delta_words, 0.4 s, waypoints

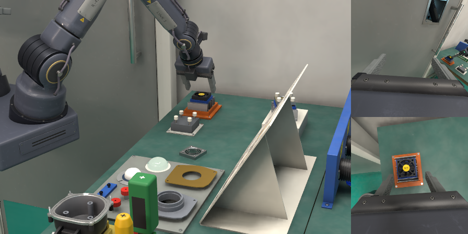R 65 635 1759, 20 88 44, 92 -1 -40, 76. L -593 414 1952, 84 19 51, 54 -9 -84, 110. Base. Camera 1532, -1 39 92, 100 2 0

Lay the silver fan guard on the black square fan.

R left 19 down 16 near 141 tipnear 1 cw 7 tipleft 1 L near 1 tipaway 0 B500500500
